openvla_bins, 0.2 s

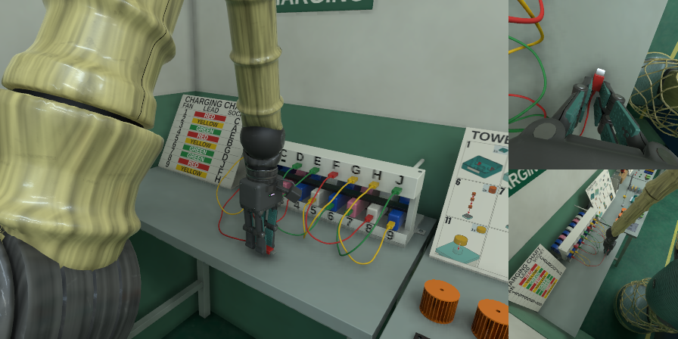R 13 154 753, -2 94 34, -68 24 -70, 15. Base. Camera 435, 2 -94 -34

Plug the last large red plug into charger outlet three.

128 102 130 128 101 118 20 128 128 128
